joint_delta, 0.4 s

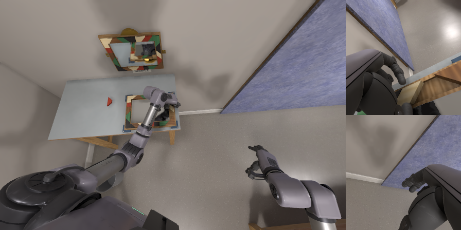R joints -7 56 128 -141 72 -148, 396 -305 140, 0 0 -100, 100 0 0, 96, tips 15 -12 123, 26 105 124, 5 106 125, -16 106 122, -40 102 103. L joints 18 0 91 27 -84 -46, 542 186 22, 0 0 -100, -65 76 0, 20, tips 15 -21 109, 23 -67 110, 5 -45 63, -12 -43 56, -28 -40 51. Torso joints 528. Base. Head 25 67. Camera 213 25 757, 35 17 -92, 42 -91 0

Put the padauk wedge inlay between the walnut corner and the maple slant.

R500501500500500500500 L517505509504477512507t500503499i501492500m500501511r500502509l500502507 B500500500 E500500
